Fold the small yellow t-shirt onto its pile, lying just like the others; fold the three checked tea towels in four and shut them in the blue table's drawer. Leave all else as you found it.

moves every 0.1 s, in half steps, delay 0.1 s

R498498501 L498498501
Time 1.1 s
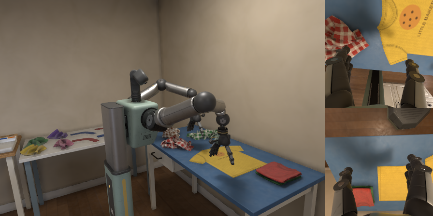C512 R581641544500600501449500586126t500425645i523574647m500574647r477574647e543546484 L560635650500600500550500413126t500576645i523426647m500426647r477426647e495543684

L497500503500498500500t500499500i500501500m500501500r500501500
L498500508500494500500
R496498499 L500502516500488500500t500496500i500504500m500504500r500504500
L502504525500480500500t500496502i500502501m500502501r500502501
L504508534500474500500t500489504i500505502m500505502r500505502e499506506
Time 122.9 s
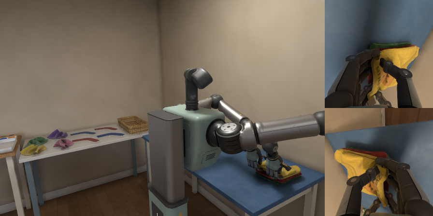C512 R656664527538588529422547459004t500495641i523501642m500517648r477509645e650564446 L641664553544588519575453546005t500507642i523494644m500484647r477490646e585568600

R494498499t500510495i500501501m500485495r500493497 L491500502t500487493m500514495r500509496e499486498
Rt500506497i500504502m500487496r500495498 L491498502t500491496i500502499m500512496r500507497
R494498499t500497501i500508503m500492497r500499500 L491498502t500501500i500497501m500506498r500501499
R494498499t500489503i500513504m500497498r500505501 L491498502t500508503i500492502m500502499r500496500
R494498499t500491503i500510503m500495498r500503500 L492498500t500508503i500493502
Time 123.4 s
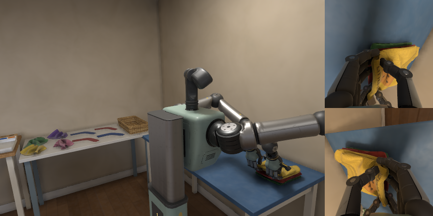C512 R655664527538588528422547459007t500491643i523507645m500516648r477511646e650564446 L641664553544588519575453546008t500510643i523491645m500484647r477488646e585566599

R494498499500500500500t500489503i500509502m500499499r500506500 L492498500t500511503i500491502m500499500r500494501
Ri500504501m500499499r500503500 L492498498i500496501m500500499r500497501
R496496499t500490501i500505500m500503499r500505500 Lt500510501i500495500m500496499r500495500
R494496499t500496500i500502500m500501500r500501500 L494498499t500504501i500499500m500499500r500499500
Rt500497499i500505500m500505500r500503500 Lt500503500i500496500m500495501r500497500
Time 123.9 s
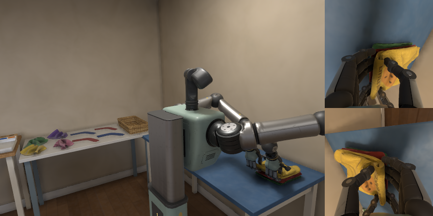C512 R654663526538588528422547459020t500479646i523516646m500516646r477517646e650564445 L640664553543588519575453546022t500522646i523482647m500483646r477482647e585565599

Rt500500499i500503500m500503500 L494496499t500499499i500498500m500497500
R496498499t500497500i500505500m500506500r500505500 Lt500503499i500495500m500495500r500495500
R494498499t500499500i500502500m500502500r500502500 L494498499t500500499i500499500m500499500r500499500
R494496499t500496500i500505500m500505500r500505500 L494498499t500503500i500496500m500496500r500496500
R494496501t500495500i500505500m500505500r500505500 Lt500504500i500495500m500495500r500495500
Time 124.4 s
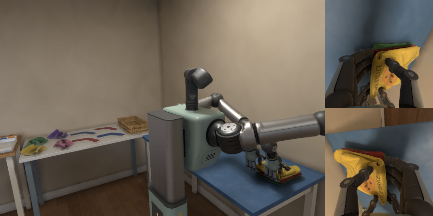C512 R654663526538588528422547459028t500476645i523522647m500522646r477522647e650564445 L639663552543588519576453546028t500524645i523478647m500478647r477478647e585565599

hold
Ri500503500
Lt500502500
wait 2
R491494496 L489494495e499488498
R481486492498500501500 L481486492498500501500e497476493
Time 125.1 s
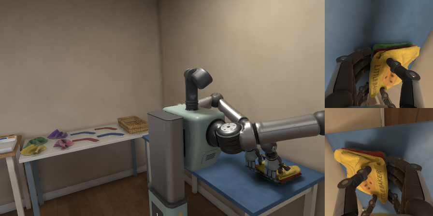C512 R653663526538588528422547459035t500473645i523526647m500526646r477526647e650563445 L639663552543588519575453546036t500528645i523474647m500474647r477474647e585564598

R478472489496500507500 L478472491497500505500e493462494
R481458492495500511500 L481458493493500511500e486460505
R498438500491500514500 L496438501490502516500
R515428508487498520500 L512428511489502520500
R525446514487498522500e490466506 L523448518487502522500
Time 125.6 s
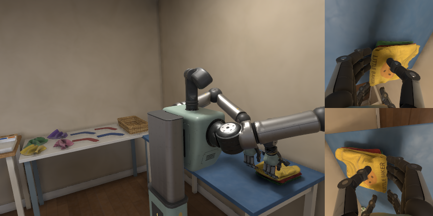C512 R651652524530593523418537456035t500473645i523526647m500526646r477526647e647555442 L636652551535593514580463547036t500528645i523474647m500474647r477474647e580554601

R533474516489498520500e497480520 L530474519487502520500
R544490523489500520500 L543490527489502520500
R555494529489500520500 L552494533490500518500
R564494535488498518500 L561496539490500518500
R571494539488498516500 L568496545490502518500
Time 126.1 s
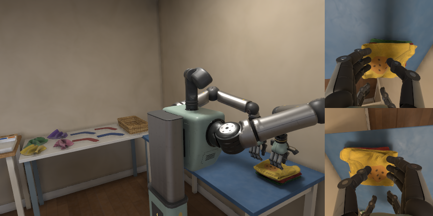C512 R663647530510599513413515452035t500473645i523526647m500526646r477526647e648552453 L647647557517599503585484550036t500528645i523474647m500474647r477474647e581556601

R570496541490500516500 L570496545490502516500
R567498538492500515500 L566498542491500514500
R549498528496500509500 L548498532494500509500
R531496518497500503500 L530494519497500503500
R511496507 L510494509
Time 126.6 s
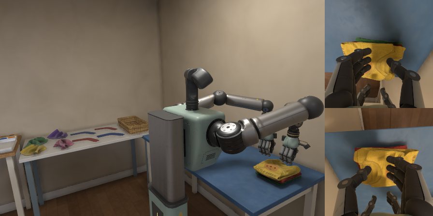C512 R679647539497600506413500451035t500473645i523526647m500526646r477526647e649554471 L664647567503600495587500549036t500528645i523474647m500474647r477474647e588561586

hold
hold
R498498501
hold
hold
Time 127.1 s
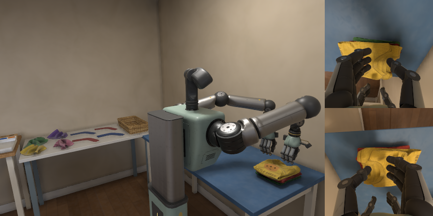C512 R680646540497600505413500451035t500473645i523526647m500526646r477526647e649554472 L665646568503600495587500549036t500528645i523474647m500474647r477474647e589561585

R496500501 L496500501
R496502501 L496504501
R497508503498500500500 L500510502
R499514504 L501516504502500500500
R499522506e500508518 L503522505
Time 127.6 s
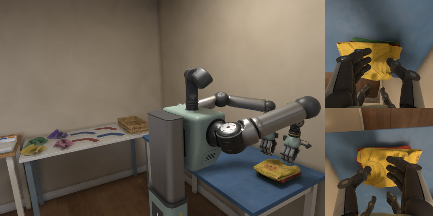C512 R680648540497600505413500451035t500473645i523526647m500526646r477526647e649555473 L665648568503600495587500549036t500528645i523474647m500474647r477474647e589563584

R499528506499500498500 L501526502502500500500
R497530505 L500530502502500500500
R497532503499500498500 L499532504502500500500
R498532501 L498534501
R496530501498500500500 L496530501
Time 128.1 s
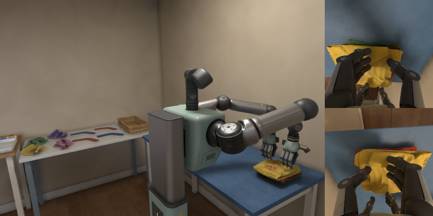C512 R681656541498600503413500451035t500473645i523526647m500526646r477526647e650559476 L667657569502600497587500549036t500528645i523474647m500474647r477474647e591569580

R496524499 L496524501
R496518499 L494520501
R496512499 L494512501
R498506500 L496506501
hold
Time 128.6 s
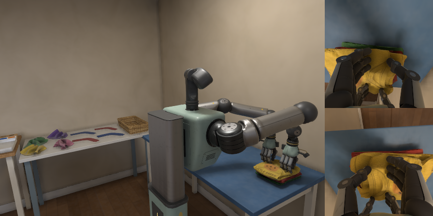C512 R680662541498600503413500451035t500473645i523526647m500526646r477526647e650561477 L667662569502600497587500549036t500528645i523474647m500474647r477474647e592572580

hold
R496498501 L494498501
hold
hold
hold
